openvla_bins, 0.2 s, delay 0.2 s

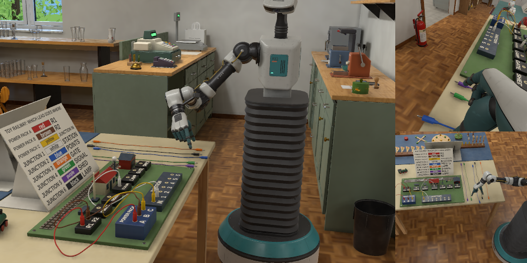R -25 48 2017, 40 90 19, -12 26 -96, 71, tips 15 -12 123, 15 104 124, 6 44 74, -10 40 66, -21 39 60. Base. Camera 1416, 2 -96 -26

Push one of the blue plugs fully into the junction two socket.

131 132 130 128 127 128 156 128 132 129 128 125 129 128 128 128 128 128 128 129 128 127 128 128 128
